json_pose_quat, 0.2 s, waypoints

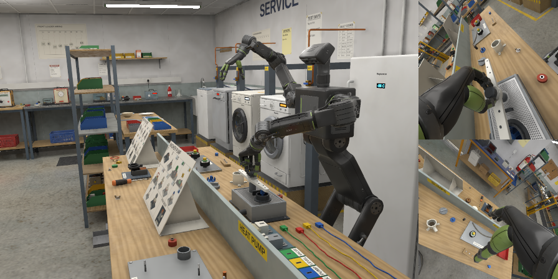R 380 -312 535, 0 0 -100, 100 0 0, 96, tips 15 -12 123, 21 106 124, 4 106 125, -13 107 122, -28 104 102. L 500 200 151, 1 0 -100, -13 99 0, 23, tips 16 -27 124, 24 -65 125, 6 -65 125, -10 -43 56, -22 -42 51. Base. Camera 1105 1557 600, -29 -94 -20, -95 30 -3
{"right": {"position": [0.380, -0.312, 0.535], "rotation": [0.001, -0.707, -0.707, -0.001], "gripper": 0.096, "thumb": [0.015, -0.012, 0.123], "index": [0.021, 0.106, 0.124], "middle": [0.004, 0.106, 0.125], "ring": [-0.013, 0.107, 0.122], "little": [-0.028, 0.104, 0.102]}, "left": {"position": [0.500, 0.200, 0.151], "rotation": [0.006, -0.064, 0.998, -0.001], "gripper": 0.023, "thumb": [0.016, -0.027, 0.124], "index": [0.024, -0.065, 0.125], "middle": [0.006, -0.065, 0.125], "ring": [-0.010, -0.043, 0.056], "little": [-0.022, -0.042, 0.051]}, "base": [0.000, 0.000, 0.000]}

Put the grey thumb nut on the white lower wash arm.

{"right": {"position": [0.381, -0.312, 0.535], "rotation": [0.001, -0.707, -0.707, 0.000]}, "left": {"position": [0.500, 0.201, 0.146], "rotation": [0.006, 0.166, 0.986, 0.001], "gripper": 0.009, "thumb": [0.016, -0.046, 0.118], "index": [0.022, -0.053, 0.122], "middle": [0.006, -0.055, 0.121], "ring": [-0.011, -0.043, 0.055], "little": [-0.021, -0.042, 0.052]}}
